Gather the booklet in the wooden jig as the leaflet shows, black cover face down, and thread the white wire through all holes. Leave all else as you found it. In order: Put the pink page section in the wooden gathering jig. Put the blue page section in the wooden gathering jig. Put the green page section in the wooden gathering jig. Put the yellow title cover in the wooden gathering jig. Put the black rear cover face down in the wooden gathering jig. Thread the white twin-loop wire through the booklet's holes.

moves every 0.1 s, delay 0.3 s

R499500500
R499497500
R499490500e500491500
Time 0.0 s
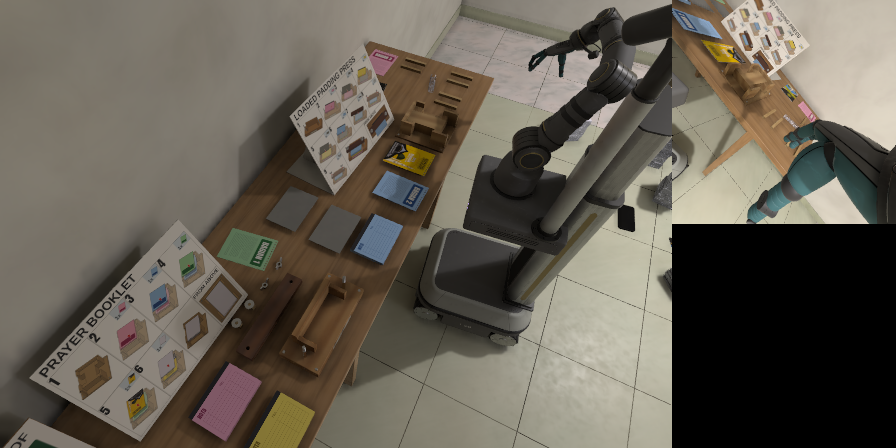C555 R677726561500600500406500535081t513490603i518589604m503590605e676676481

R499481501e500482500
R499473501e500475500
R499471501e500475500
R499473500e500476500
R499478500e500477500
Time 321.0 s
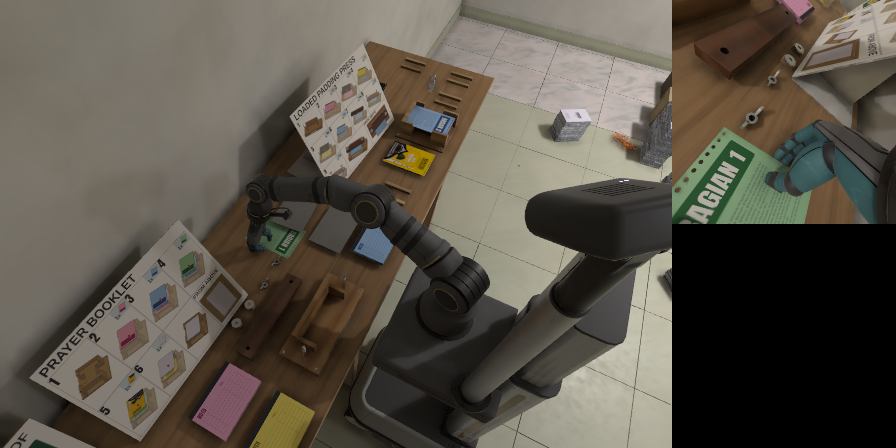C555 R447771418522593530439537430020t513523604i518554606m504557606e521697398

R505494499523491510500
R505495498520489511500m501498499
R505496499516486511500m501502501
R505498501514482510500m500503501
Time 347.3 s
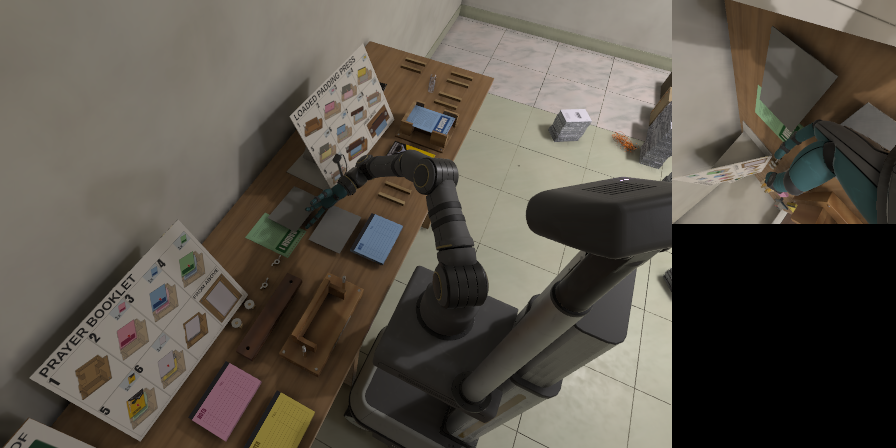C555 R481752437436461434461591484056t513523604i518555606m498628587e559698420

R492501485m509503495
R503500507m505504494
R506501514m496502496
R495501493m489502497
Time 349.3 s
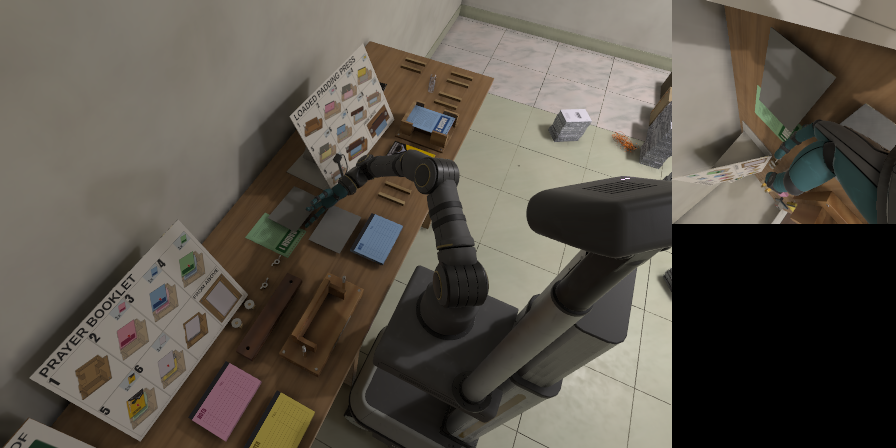C555 R481752437436461434462591484056t513523604i518555606m503627588e560698420

R492500484m499506492
R504501506m498505492
R506503513m496505492
R495502492m495505492
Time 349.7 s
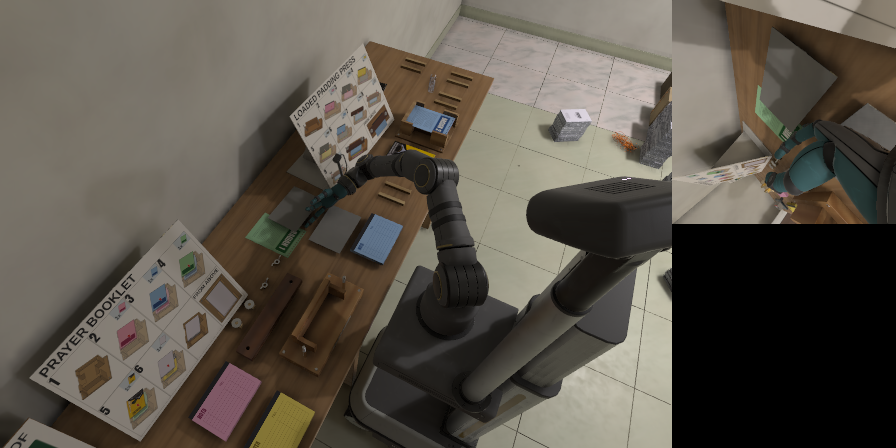C555 R481751437436461434462591484056t513523604i518555606m504629586e560698420

R492501484m498505493
R504501506m499505493
R511502523m499504496
R511502522m499502499
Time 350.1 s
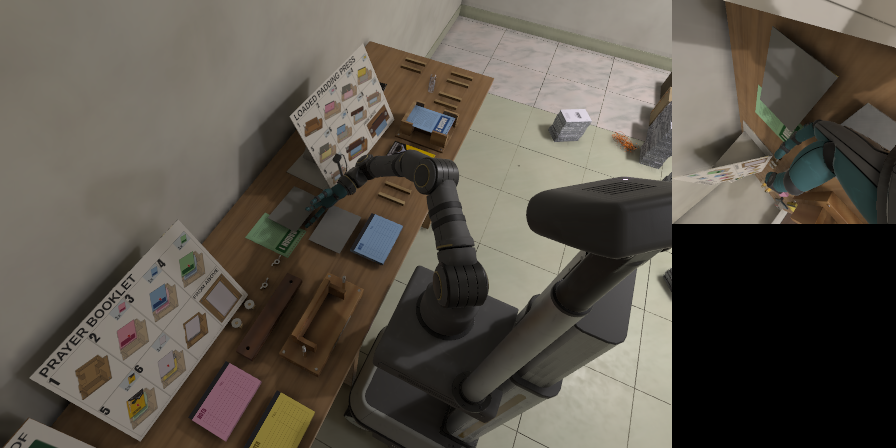C555 R481752438436461434461591484056t513523604i518555606m502629585e560698420

Rm501500501
Rm502502498
Rm503502497
Rm503503495
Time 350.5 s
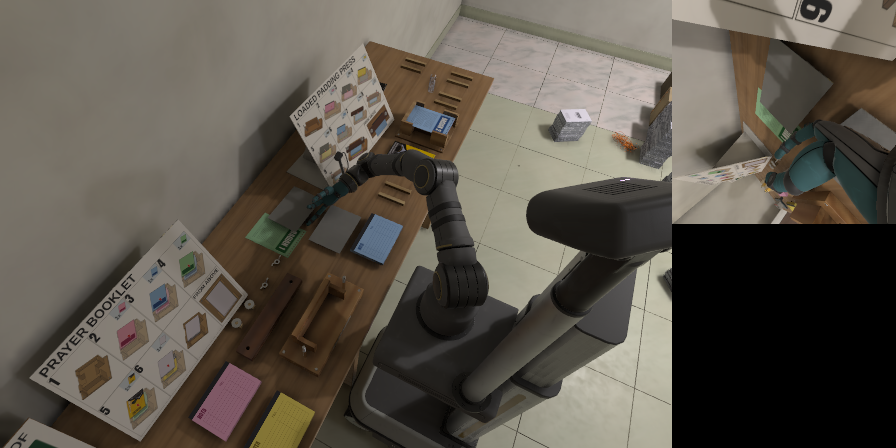C555 R483751441436461434461591484056t513523604i518555606m502629586e560700421

R494500490m502505492
R483500471
R486500474m499505493
R503501504m495504495
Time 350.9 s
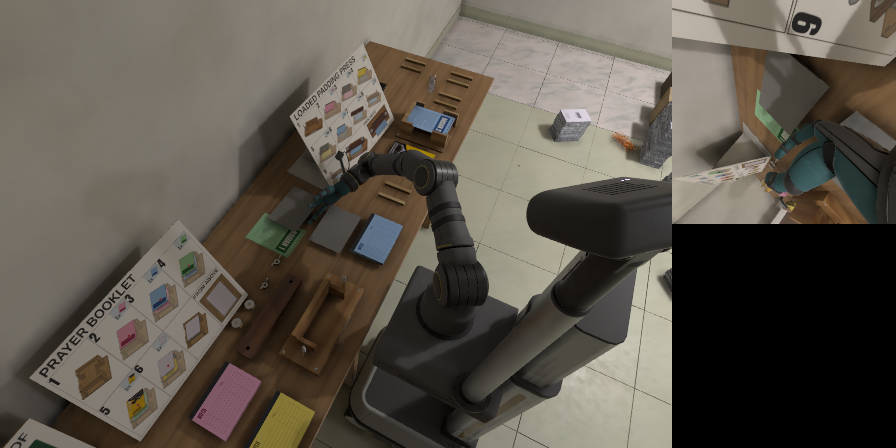C555 R483752441436461434462591484056t513523604i518555606m504628587e560700421

R507501513m491501501
R495501493m488496505
R491500484m491495506
R503500506m496498502
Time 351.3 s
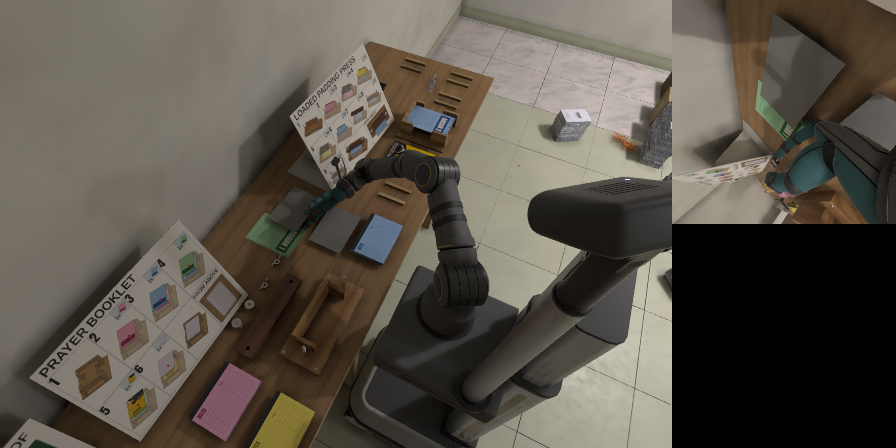C555 R480751436435461434461591485057t513523604i518555606m507629584e560697420

R505501510m500499502
R494500491m505501499
R492499484m506504496
R504499507m504502497
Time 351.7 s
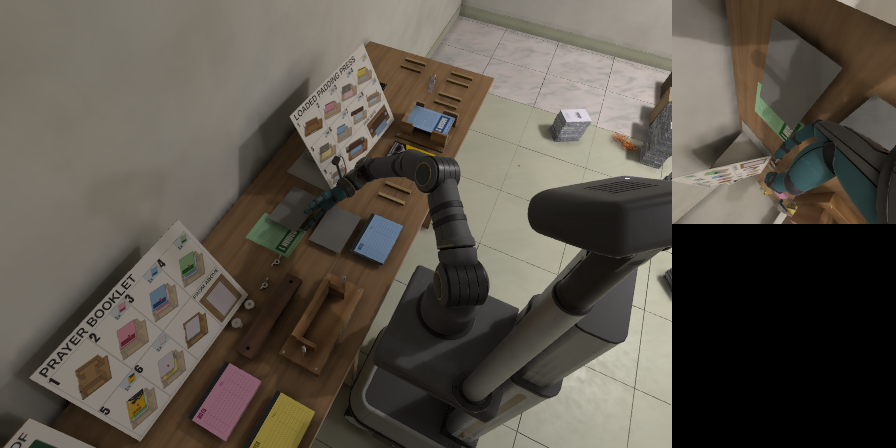C555 R481752436435463434462591485055t513523604i518555606m498627588e560697420

R509500517m503502497
R496501494m503504493
R491500483m501501498
R503500506m499502498
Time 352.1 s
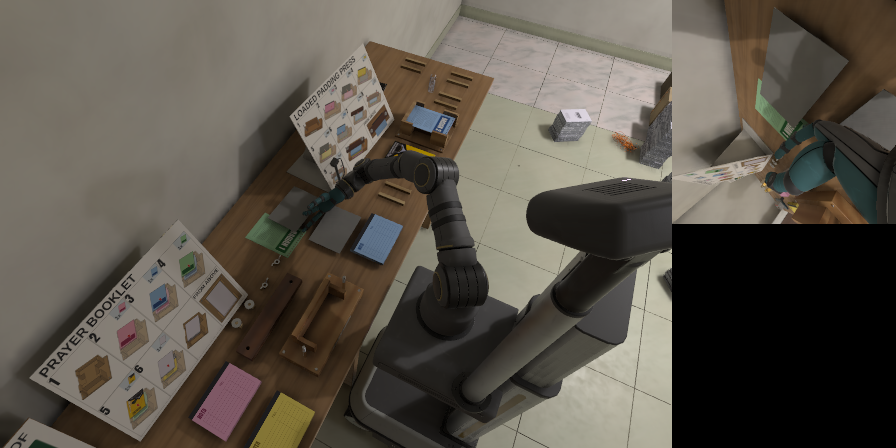C555 R480752434436461434462591484056t513523604i518555606m503628587e559697420

R506501513m494500502
R495501492m491498504
R492500484m492500500
R504499507m495501498
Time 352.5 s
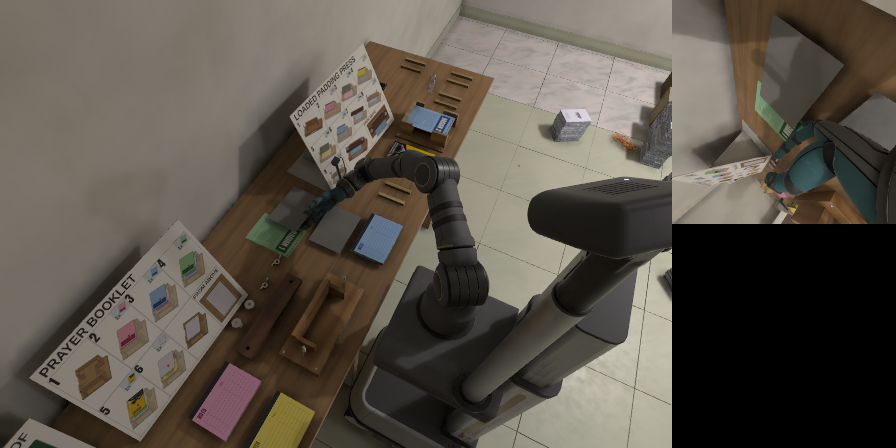C555 R480752436435462434462591485056t513523604i518555606m507629585e559697420

R505501511m496501498
R495501491m500506492
R491499484m506506492
R504499507m509506492
